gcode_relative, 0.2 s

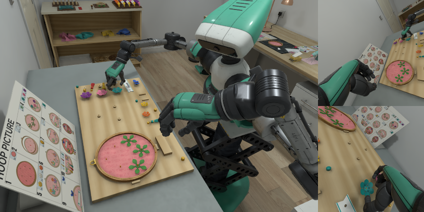R 554 -251 869, 1 1 -100, 78 62 1, 35, tips 15 13 111, 15 81 112, 6 44 74, -10 40 66, -21 39 60. L 440 382 1157, 20 -16 -97, -77 59 -26, 12, tips 15 -33 125, 21 -60 125, 4 -60 126, -12 -61 122, -28 -63 109. Base. Camera 583 724 1504, -21 -76 -61, -97 22 6

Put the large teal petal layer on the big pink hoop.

T1 G91 G1 X0.2 Y-1.2 Z-8.9 A0.0 B0.0 C-0.5 S35.1
T2 G91 G1 X0.0 Y0.0 Z0.0 A0.0 B0.0 C0.0 S12.1
